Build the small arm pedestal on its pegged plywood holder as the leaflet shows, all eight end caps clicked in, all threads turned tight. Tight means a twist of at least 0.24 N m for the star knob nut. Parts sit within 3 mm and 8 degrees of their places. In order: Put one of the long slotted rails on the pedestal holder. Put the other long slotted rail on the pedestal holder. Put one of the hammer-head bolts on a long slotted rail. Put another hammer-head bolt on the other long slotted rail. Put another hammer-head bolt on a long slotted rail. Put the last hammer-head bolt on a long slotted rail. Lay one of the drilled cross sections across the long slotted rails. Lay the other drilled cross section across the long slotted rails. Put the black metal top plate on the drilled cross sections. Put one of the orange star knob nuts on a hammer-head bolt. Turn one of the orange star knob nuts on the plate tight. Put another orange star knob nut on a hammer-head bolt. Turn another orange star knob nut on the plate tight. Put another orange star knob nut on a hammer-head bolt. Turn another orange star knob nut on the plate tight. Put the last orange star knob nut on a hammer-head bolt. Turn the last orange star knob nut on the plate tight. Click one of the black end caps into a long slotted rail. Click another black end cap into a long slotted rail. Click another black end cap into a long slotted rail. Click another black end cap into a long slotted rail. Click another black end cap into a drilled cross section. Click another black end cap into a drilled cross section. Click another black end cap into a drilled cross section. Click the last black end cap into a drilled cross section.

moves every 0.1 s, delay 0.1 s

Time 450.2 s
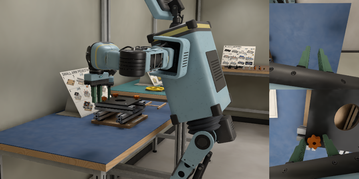C510 R458597720500600500599500515046e510536777 L459579624500600500438500421022e499528558

R500500500500443500500
R500500500500442500500
R500500500500443500500
R500500500500443500500
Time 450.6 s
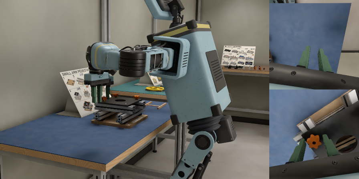C510 R459597720500600500552500585046e510535778 L459578624500600500438500421022e499528558

R500500500500443500500
R500500500500443500500
R500500500500442500500
R500500500500443500500
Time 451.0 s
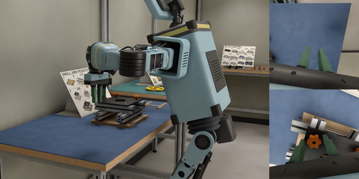C510 R458597720499600500458500591046e510534778 L459579624500600500438500421022e499528558

R500500500500443500500
R500500500500443499500
R500500500500442499500
R500500500500442500500
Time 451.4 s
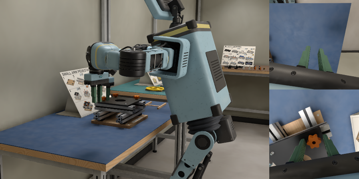C510 R459597720500600499407500537046e510534778 L459579624500600500438500421022e499528558

R500500500500443500500
R500500500500444500500
R500500500500443500500
R500500500500443500500
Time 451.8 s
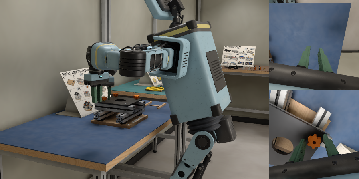C510 R459597720500600499418499443046e510533778 L459579624500600500438500421022e499528558

R500500500500442500500
R500500500500443499500
R500500500500443499500
R500500500500443500500
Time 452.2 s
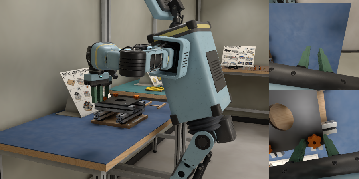C510 R459597720500600499480499402046e510533778 L459579624500600500438500421022e499528558

R500500500500447500460
R500500501500467500460
R500500500500488500460
hold
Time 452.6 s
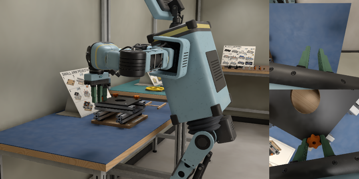C510 R459597720500600499541499409030e510533778 L459579624500600500438500421022e499528558

R500500500500504500500
R500500500500525500500
R500500500500546500500e500497500
R499500500500555500500
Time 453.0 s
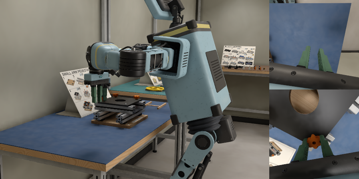C510 R459597720500600499506499400030e510532778 L459578624500600500438500421022e499528558

R499500500500557500500
R500500500500558501500
R500500501500557501500
R499500501500557500500
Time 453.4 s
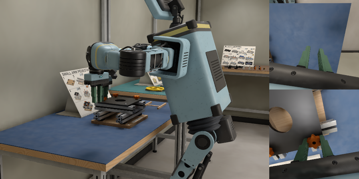C510 R459597720500600499435499424030e510533778 L459579624500600500438500421022e499528558

R499500501501557500500
R500500500501557500500
R500500501501557501500
R500500501501558501500
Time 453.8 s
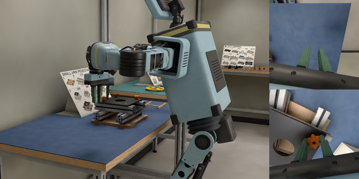C510 R459597720500600499400500500030e510533778 L459579624500600500438500421022e499528558

R500500501500557500500
R500500501500557500500
R500500501501557500500
R500500501501557500500
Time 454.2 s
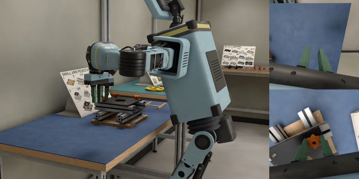C510 R458597720499600498436501577030e510534778 L459579624500600500438500421022e499528558

R500500501501557500500
R500500501501557500500
R500500501501557500500
R500500500501557500500
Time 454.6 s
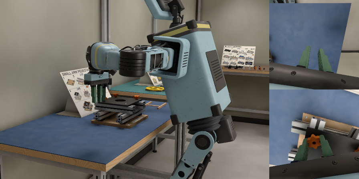C510 R458597720499600499517501599030e511535778 L459579624500600500438500421022e499528558

R500500500501558500500
R500500501500558500500e500498499
R500500501500557500500
R500500500500558500500
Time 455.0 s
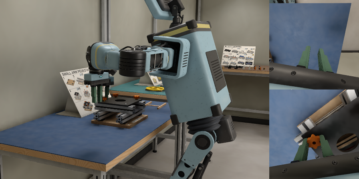C510 R458597720500600499587501550030e511535778 L459578624500600500438500421022e499527558

R500500500500553500500
R500500500500533500500
hold
hold
